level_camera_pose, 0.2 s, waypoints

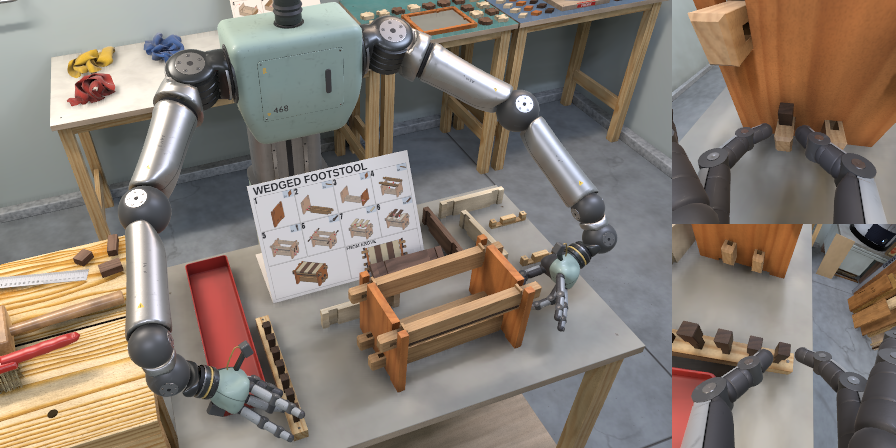R -144 1038 692, 78 60 17, 44 -34 -83, 22, tips 0 -21 145, 23 99 132, 0 19 146, -23 103 129. L 407 1073 973, -80 38 -46, -47 8 88, 23, tips 0 21 145, 23 -102 129, 0 -20 146, -23 -102 129. Base. Camera 1995, -2 65 76, 100 3 0
R464760423578560517544466417022t500500500i500500500m500500500r500500500 L602768493420538454453508588023t500500500i500500500m500500500r500500500 B500500500

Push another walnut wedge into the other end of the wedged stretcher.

R464764421581556516529485405022i500505495 Lt500500499m500499500
